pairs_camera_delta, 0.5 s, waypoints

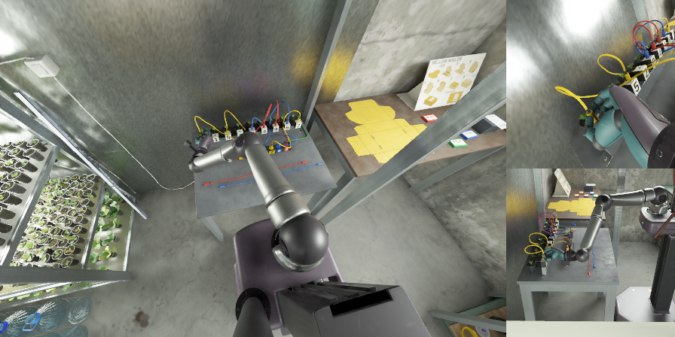R -302 -195 1003, -54 -49 68, 78 -59 19, 0, tips 20 37 105, 19 58 108, 6 45 63, -10 43 56, -22 42 51. Base. Head -12 58. Camera 856, 0 -53 -85

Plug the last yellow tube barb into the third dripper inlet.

position x=-3 y=+17 z=+16 rotation rx=-0.8 ry=-0.6 rz=+0.3 thumb thumb_x=+2 thumb_y=+25 thumb_z=-18 index index_x=+6 index_y=-27 index_z=-21 middle middle_x=+0 middle_y=+1 middle_z=-1 ring ring_x=+0 ring_y=+0 ring_z=+0 little little_x=+1 little_y=+0 little_z=+0 | base forward=+0 left=+0 turn_left=+0.0
